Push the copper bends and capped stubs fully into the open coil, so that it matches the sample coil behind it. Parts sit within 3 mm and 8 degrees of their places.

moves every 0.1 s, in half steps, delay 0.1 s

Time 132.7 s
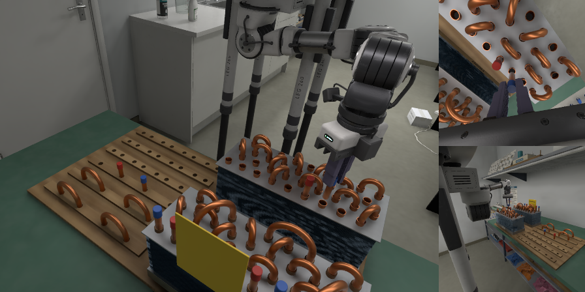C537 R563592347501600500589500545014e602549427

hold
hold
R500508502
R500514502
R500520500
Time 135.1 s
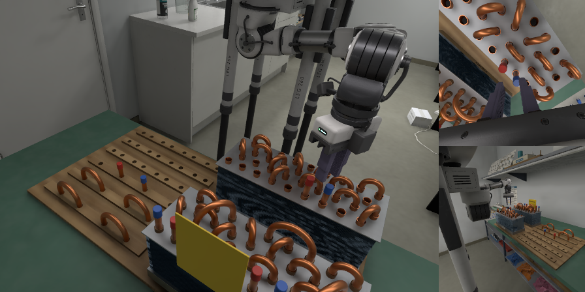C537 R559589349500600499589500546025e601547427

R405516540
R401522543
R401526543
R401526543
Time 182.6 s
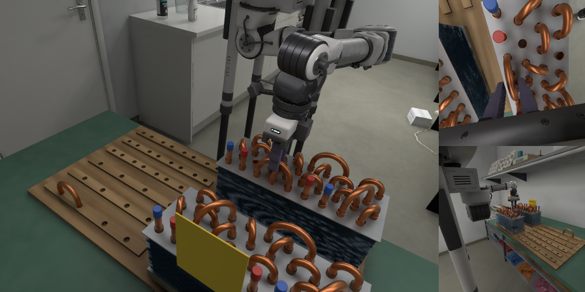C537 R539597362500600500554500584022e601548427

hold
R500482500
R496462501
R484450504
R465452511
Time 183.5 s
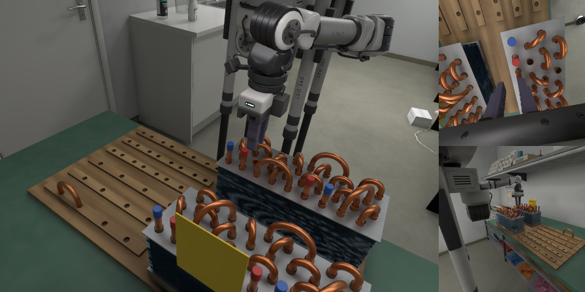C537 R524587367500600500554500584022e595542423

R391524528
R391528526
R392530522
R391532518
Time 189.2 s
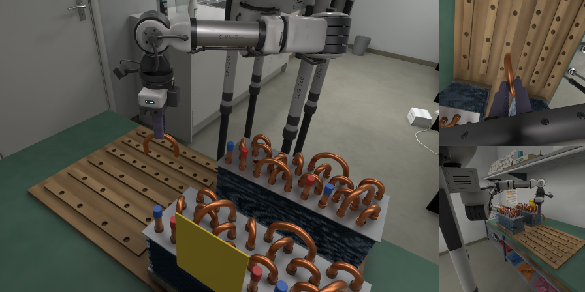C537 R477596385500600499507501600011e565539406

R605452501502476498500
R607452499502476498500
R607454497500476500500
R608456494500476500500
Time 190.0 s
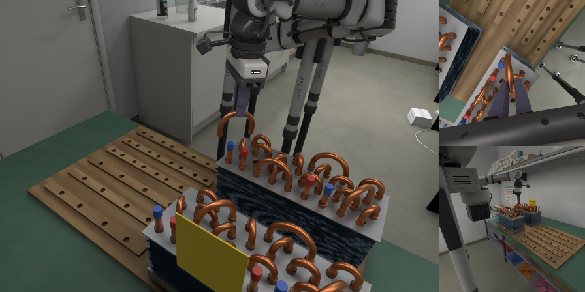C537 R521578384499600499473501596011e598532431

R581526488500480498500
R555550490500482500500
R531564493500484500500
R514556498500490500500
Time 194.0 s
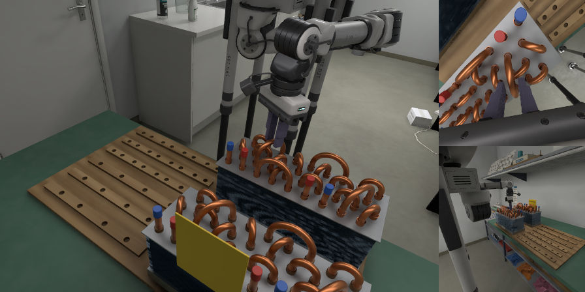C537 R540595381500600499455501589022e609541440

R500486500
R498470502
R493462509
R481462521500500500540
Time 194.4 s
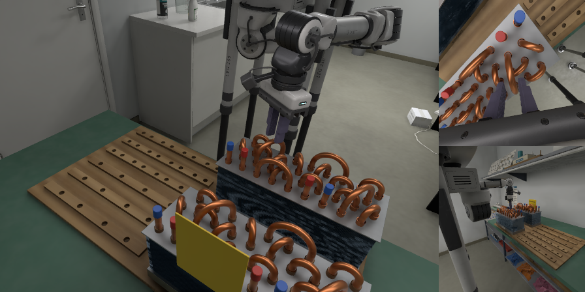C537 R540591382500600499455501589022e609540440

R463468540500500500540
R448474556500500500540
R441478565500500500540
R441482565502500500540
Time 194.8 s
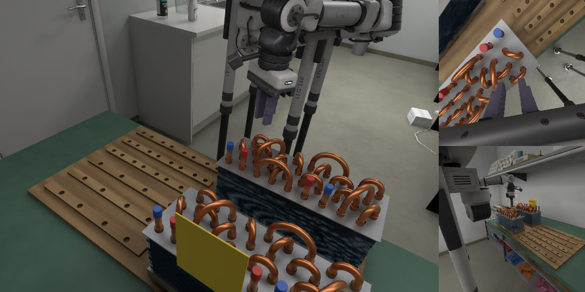C537 R532584391500600499455501589030e607535441

R448486558502500500540e484486486
R457490549500500500540e488512475
R469492535500500500540e493518477
R481496521502500500531
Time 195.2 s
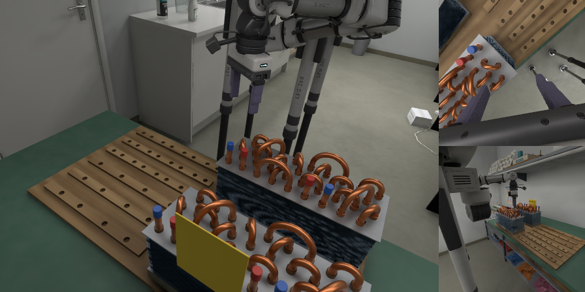C537 R521581402500600499455501589086e604533438

R490498512
hold
R500500500
hold
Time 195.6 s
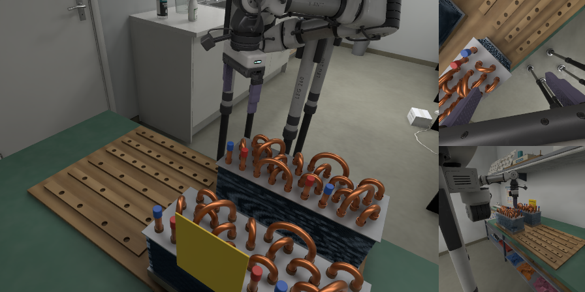C537 R519581404500600500455501589110e603534436

hold
hold
hold
hold
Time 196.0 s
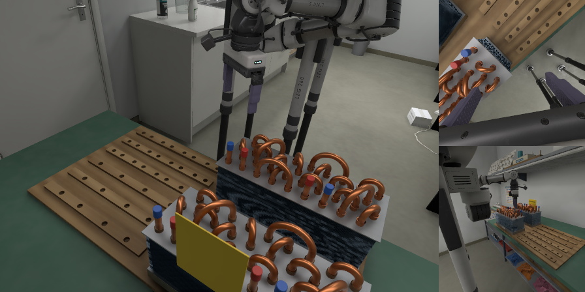C537 R520581404500600500455500589110e603534436

hold
hold
hold
hold
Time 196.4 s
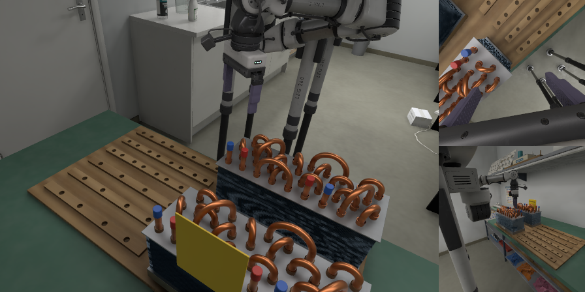C537 R520581404500600500455500589110e603534436

done
